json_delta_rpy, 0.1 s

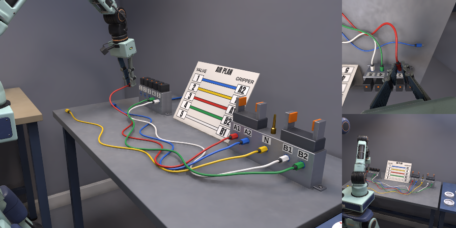R 595 241 130, 23 10 -97, -37 93 1, 15. Base. Camera 19 -992 422, 51 80 -31, 84 -54 0

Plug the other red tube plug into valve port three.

{"arm": {"position": {"x": 3.0, "y": -4.8, "z": -8.7}, "rotation": {"roll": 0.0, "pitch": -0.1, "yaw": -4.1}, "grip": 0.00}}
